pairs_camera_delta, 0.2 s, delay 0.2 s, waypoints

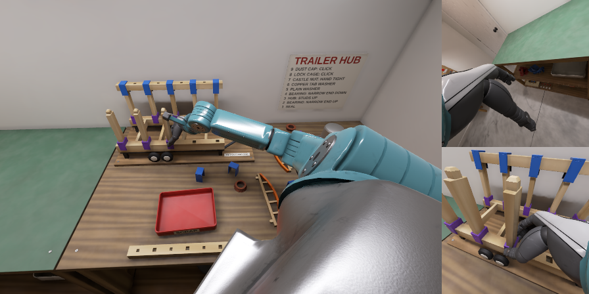R -179 -25 712, -58 66 49, -5 -62 78, 25, tips 17 25 124, 23 64 125, 5 65 124. L -563 333 118, 0 73 69, 81 40 -42, 96, tips 15 12 123, 21 -106 124, 4 -106 125. Base. Head -54 44. Camera 564, 0 -73 -69

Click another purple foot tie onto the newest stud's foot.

R: position x=-1 y=+0 z=+3 rotation rx=-0.2 ry=+0.1 rz=-0.2 grip=-15 thumb thumb_x=+5 thumb_y=+50 thumb_z=-28 index index_x=-3 index_y=-34 index_z=-17 middle middle_x=-1 middle_y=-16 middle_z=-7 | L: position x=-1 y=-2 z=+2 rotation rx=-0.2 ry=+0.1 rz=-0.1 | base forward=+0 left=+0 turn_left=+0.0
